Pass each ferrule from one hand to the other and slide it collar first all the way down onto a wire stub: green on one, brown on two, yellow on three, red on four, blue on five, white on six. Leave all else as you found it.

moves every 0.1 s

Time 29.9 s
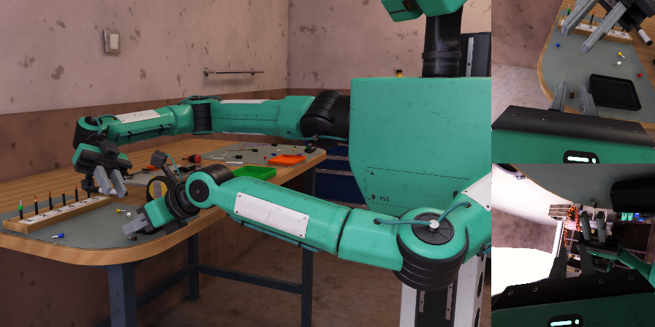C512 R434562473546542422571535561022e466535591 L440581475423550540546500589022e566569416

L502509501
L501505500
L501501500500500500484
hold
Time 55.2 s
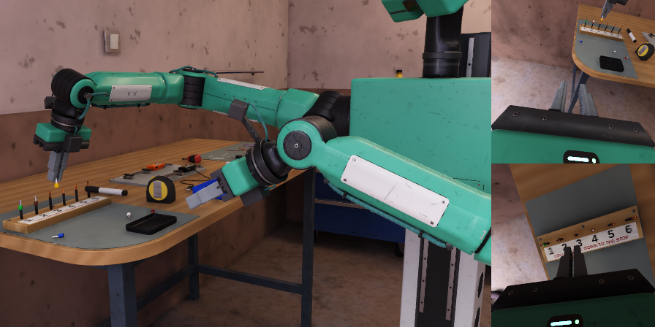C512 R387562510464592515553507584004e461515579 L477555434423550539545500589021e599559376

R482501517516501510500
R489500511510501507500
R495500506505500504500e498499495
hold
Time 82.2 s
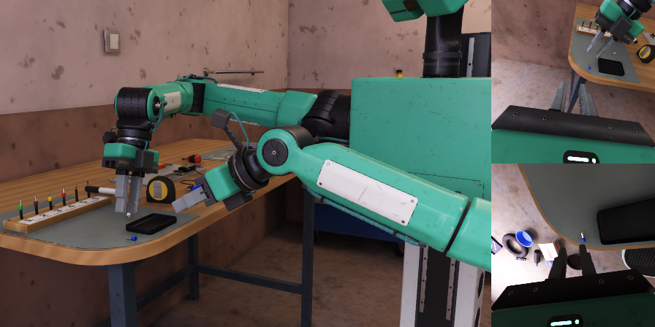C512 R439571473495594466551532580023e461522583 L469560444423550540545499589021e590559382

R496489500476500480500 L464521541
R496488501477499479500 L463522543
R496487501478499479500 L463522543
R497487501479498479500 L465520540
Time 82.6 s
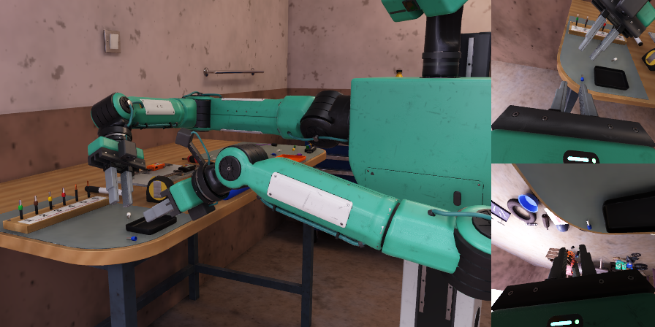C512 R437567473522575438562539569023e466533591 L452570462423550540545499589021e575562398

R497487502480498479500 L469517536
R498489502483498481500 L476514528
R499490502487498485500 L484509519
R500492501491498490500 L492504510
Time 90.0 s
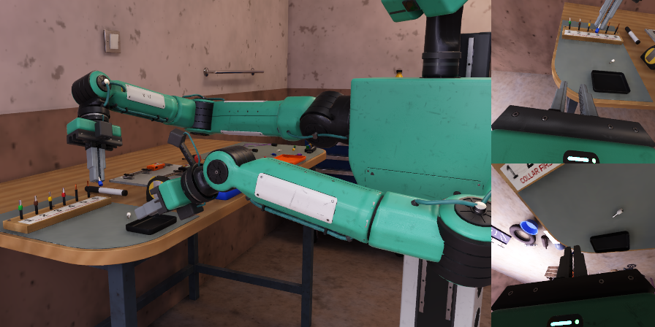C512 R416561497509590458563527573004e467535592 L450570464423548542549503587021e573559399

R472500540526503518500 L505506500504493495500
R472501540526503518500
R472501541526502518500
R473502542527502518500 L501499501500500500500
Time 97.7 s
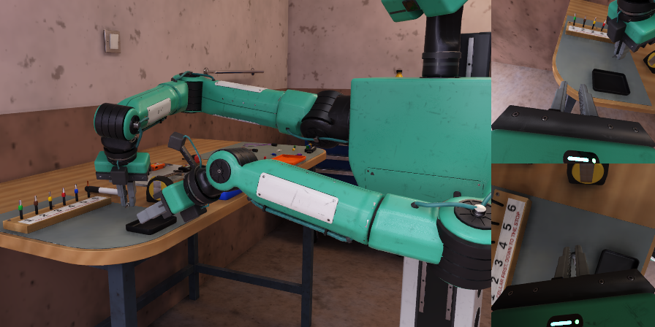C512 R430577510496592539600506496009e460517578 L450571464423550540546500589021e573559399

R510489476490535504500e497495492
R510493473489539504500
R511496473490541502500
R511496473492542500500
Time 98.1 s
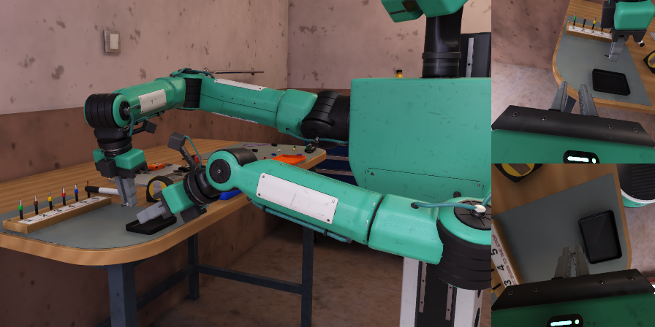C512 R434575501508597525585506448009e459515576 L450571464423550540546500589021e573560399

R511497473494542498500
R511499473495542497500e497498493
R511502473496543495500e497501494
R510506473497542493500e497500493
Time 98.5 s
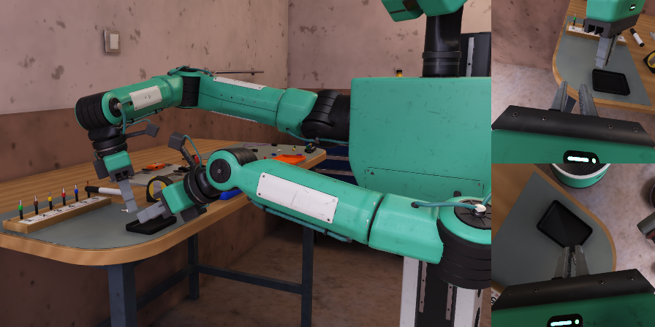C512 R438576487525597504530496405009e458514573 L450571464423550540546500589021e573559399

R511509472498542491500e497500492
R511512473500541489500e497501493
R509513476501536489500
R508514480501530490500
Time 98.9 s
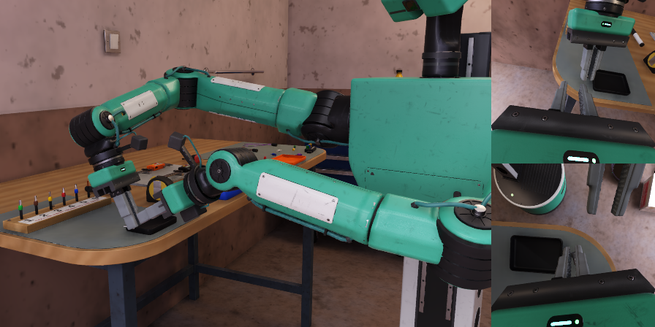C512 R442581476537592487474496404009e456514570 L450571464423550540546500589021e573559399

R506512485501522492500
R504508490501514494500e498494491
R503504495500507497500e499493493
hold
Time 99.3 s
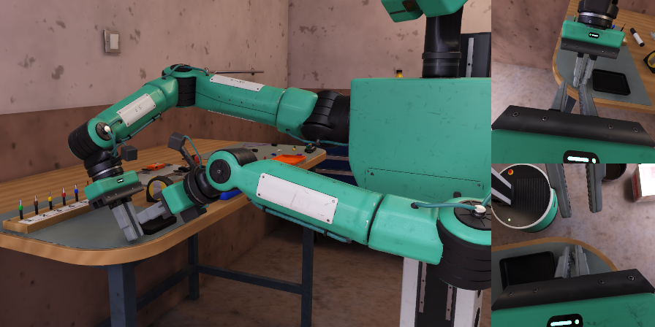C512 R444585473541589480456500410009e456512567 L450571464423550540546500589021e573560399

R502500501
hold
hold
hold
R501498500500500500513
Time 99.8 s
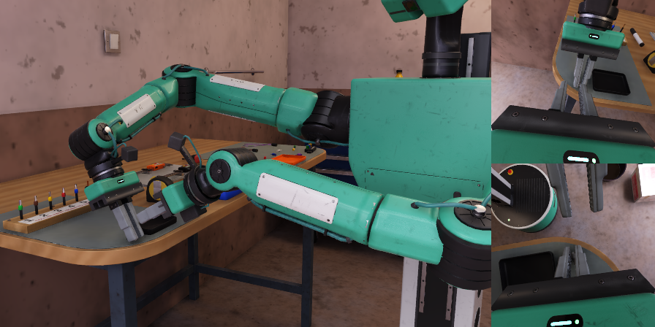C512 R444585473541589480456500410009e456512567 L450571464423550540546500589021e573560399

hold
hold
R502499501
R502497501
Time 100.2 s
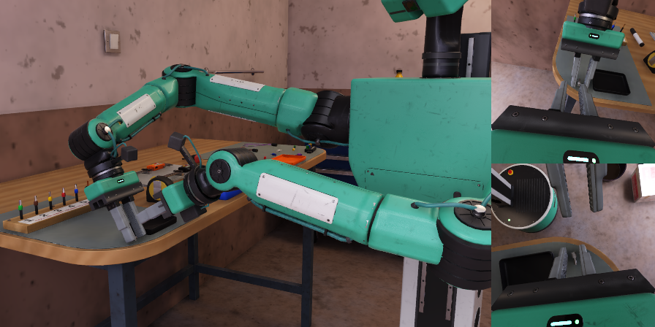C512 R444585473541589480456500410022e456512567 L450571464423550540546500589021e573560399

R501493501
R499486501499499501500
R498478502498497501500
R497476502494493501500
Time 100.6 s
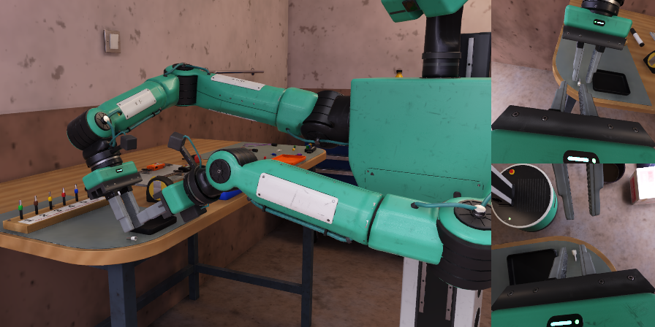C512 R443579473541589479459497409022e456511569 L450571464423550540546500589021e573560399

R497481502489487503500
R498487501483479505500
R498490501478473507500
R498492501474469509500
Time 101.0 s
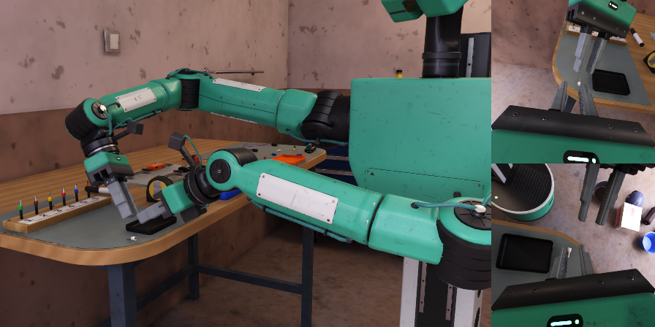C512 R441573473543585469492470405022e458515574 L450571464423550540546500589021e573560399

R497492501472468511500
R497492501471468513500
R497492500471469515500
R498492500471470516500
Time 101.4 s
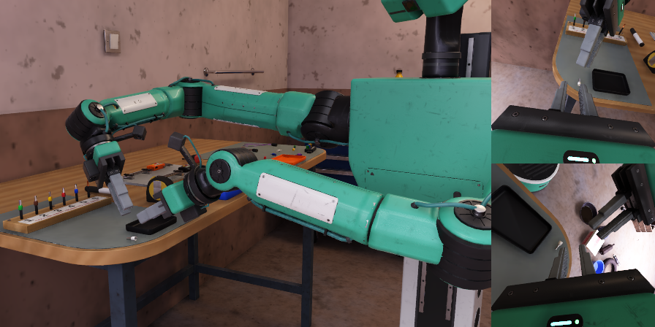C512 R439571473545578456542438434022e459521579 L450571464423550540546500589021e573560399

R498492500470471518500
R498492501470472519500 L500500502
R498492501470473521500 L496502506
R497491501470474522500 L490506513500499500500
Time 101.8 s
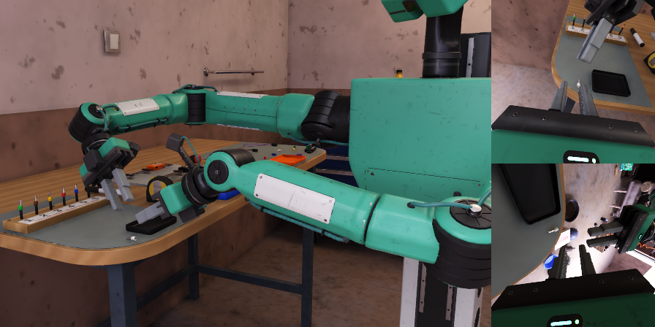C512 R438568473546568442577438488022e462527584 L448572466423550540545500589021e572560400

R497492501470475523500 L483510520
R497491501470476524500 L481511523
R497491501470478526500 L484509519
R498491501471479527500 L490505512500499500500
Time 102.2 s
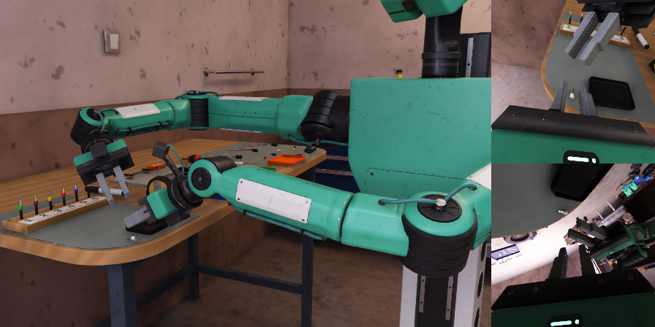C512 R436565473546556431589475539022e464531588 L441577474423550539545499589021e566560410

R498491501471480528500 L497501506
R498492501473483527500 L500499502
R498493501477487523500
R499494501483490518500
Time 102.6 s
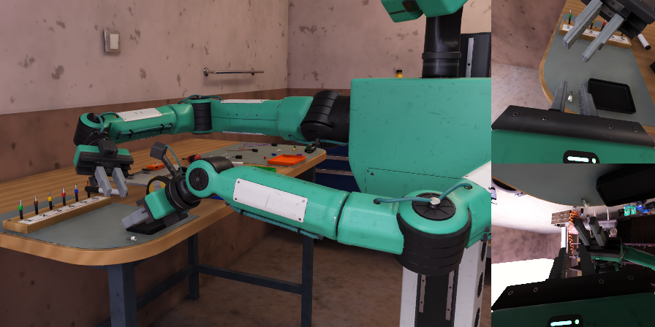C512 R435562474545545423577524559022e466534591 L440577475423550539544499590021e565560412

R500496501489494512500
R501497500494497507500
hold
hold
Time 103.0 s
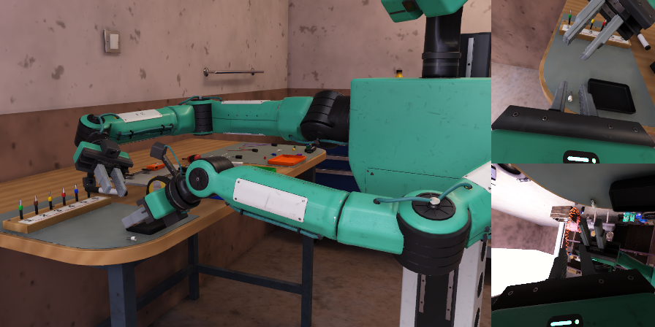C512 R434561474545543421572535560022e467535592 L440577475423550539544499590021e565560412

L502499500
hold
L502501500
L502504500
L501509500500500501500
L501512501
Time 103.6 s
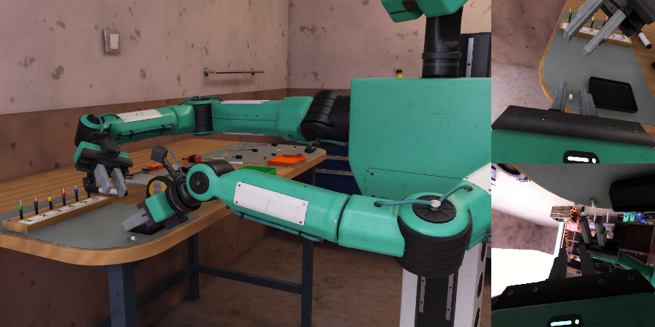C512 R434561474545543421572535560022e467535592 L440579475422550539544500590021e565562412

R501499501 L502513501
L502510500
L502507500
hold
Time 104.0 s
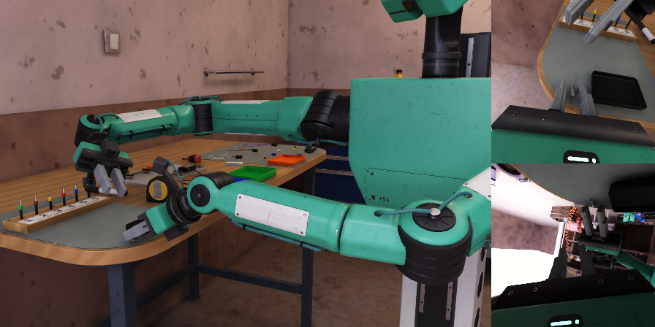C512 R434561474545543421572535560022e467535592 L440584475422549539544500590021e566565412

L501501500500501500485
hold
hold
hold
L502497500
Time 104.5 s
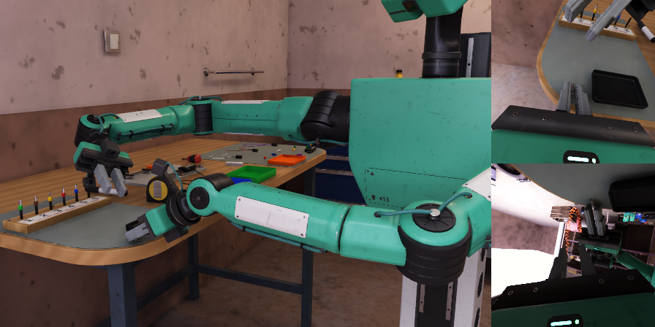C512 R434561474545543421572535560022e467535592 L440584475423549539545500589008e566565412

L502494500
L505485496498502501500
L509472489497505503500
R502498500 L512463483495509506500
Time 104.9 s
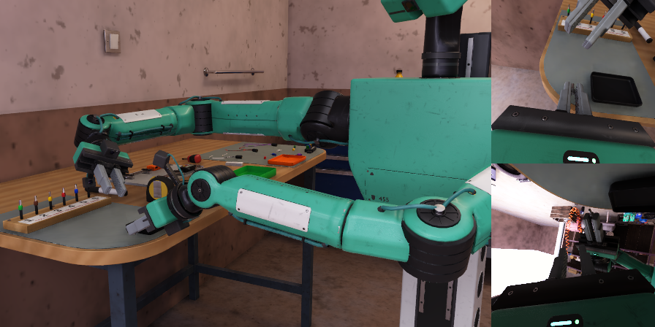C512 R434561474545543421572535560022e467535592 L442578473423549541548503588008e567562409

L512461481493514509500
L507463485491518511500
L500468492490520513500
L494476501490519512500
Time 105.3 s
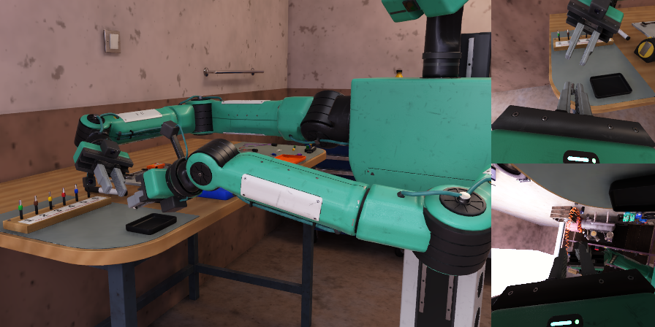C512 R434561474545543421572535560022e467535592 L444564467427543553566522572008e569556403

L489485508492515509500
L490491509495509506500
L495496506497505503500
L499498501
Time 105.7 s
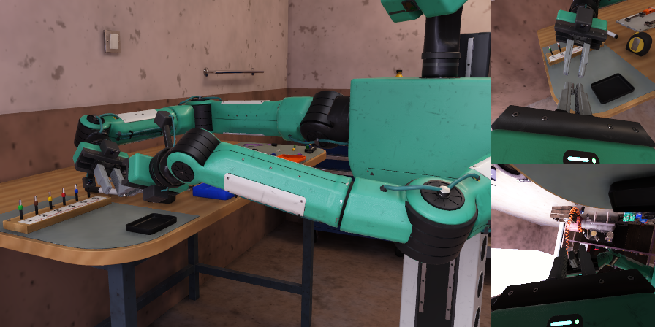C512 R434561474545543421572535560022e467535592 L440559469432542561574534559008e564555409

L501498500500500501500
hold
hold
hold
hold
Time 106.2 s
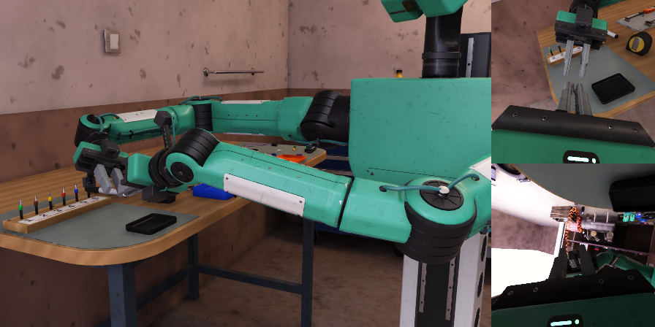C512 R434561474545543421572535560022e467535592 L439559469432541561573534559008e564555410

R504499498
R506499494
R508500491499499500500
R509501490
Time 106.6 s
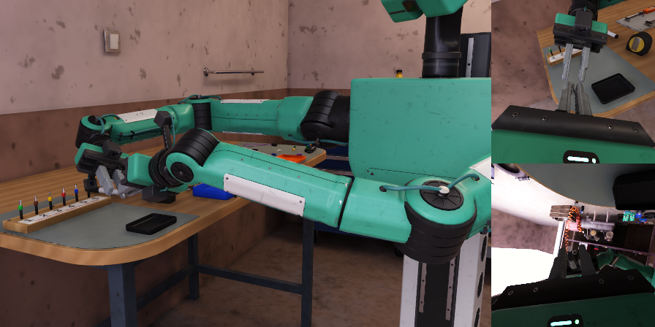C512 R437562471545542422571535560022e466534591 L439559469432541561573534559008e564555410

R508501492
R507499493
hold
R503498498500500500478
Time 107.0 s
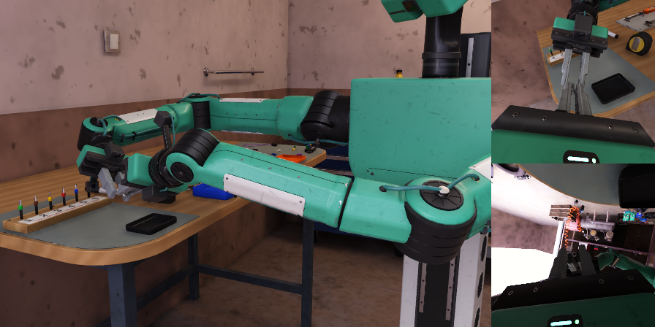C512 R438562468545542421571535560021e465533590 L439559469432541561573534559008e564555410

hold
R502499500
hold
L502499501500500500513
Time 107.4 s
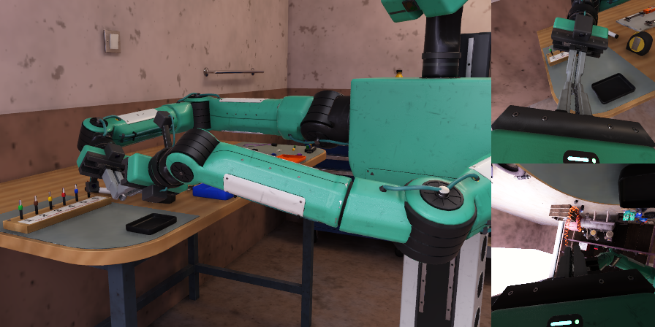C512 R439562468545542421571535560004e465533590 L439559469432541561573534559009e564555410

hold
hold
hold
L502498499
R500498502 L504498497
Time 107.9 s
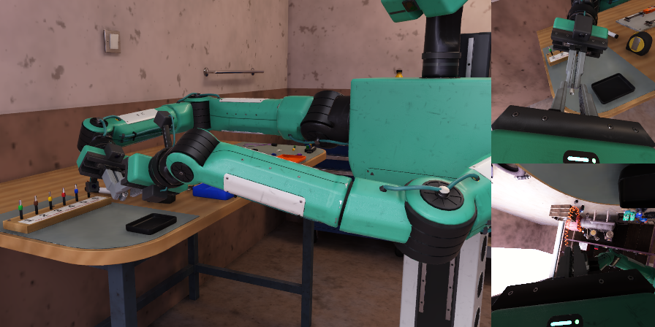C512 R438562468545542421572535560004e465533590 L440559469432541561573534559021e564555409

R499498505501500500500 L507498495
R495498511504500501500 L512496489
R490497519509501503500 L517493483
R486497527515501505500 L523488477500501500500
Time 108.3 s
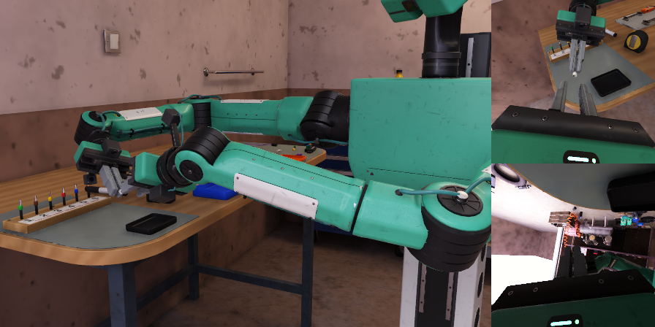C512 R435562474543550425571532563004e466534591 L445558464432541561573534559021e568556404

R483497533521502506500 L526485475
R480498538525504508500 L525484476
R478498542528505509500 L521485480
R477498544529506510500 L513490488
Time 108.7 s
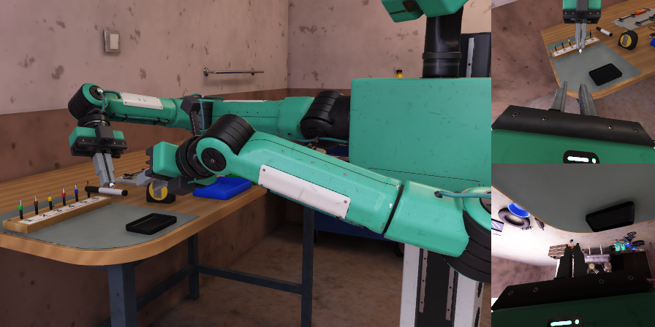C512 R425561491531579446573517567004e467535592 L454552454432541561574534559021e576555394

R477498544530506511500 L506495495
R477500544530506512500 L503498499
R477500544529506513500
R477500545528507513500
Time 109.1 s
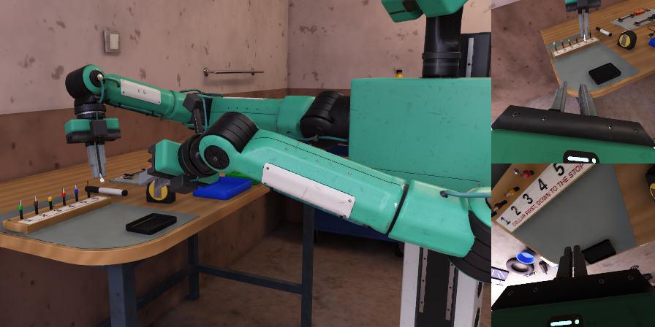C512 R414561509511598481578503563004e465532590 L455551453433541561574534558021e577554392

R477501545528507514500
R476502545528507515500
R476502545527507516500
R478501543525507516500
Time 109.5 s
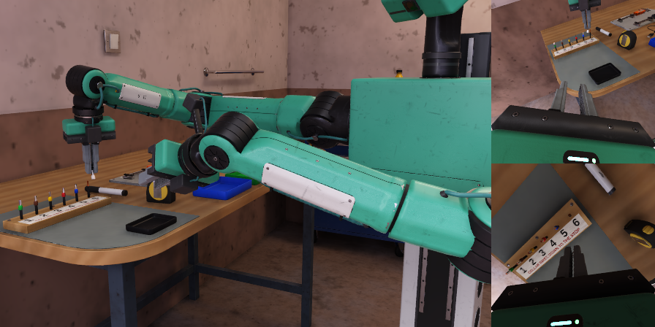C512 R403562528489597519584499554004e465531590 L455551453433541561574534558021e577554392

R480501539523506515500
R484501531519505512500
R489501523514503509500
R495501513508502506500
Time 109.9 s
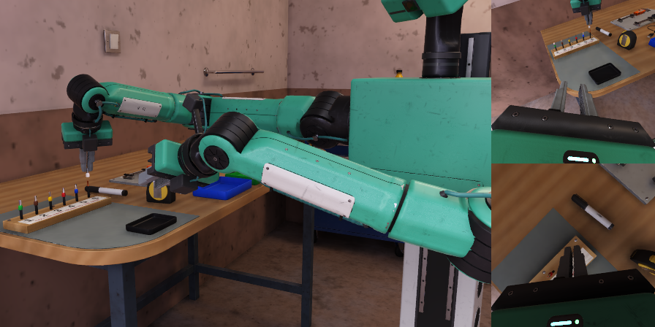C512 R396563540476587543588501548004e465532590 L455551453433541561574534558021e577554392

R499500506
R500499502501500501500
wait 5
R502499500
hold
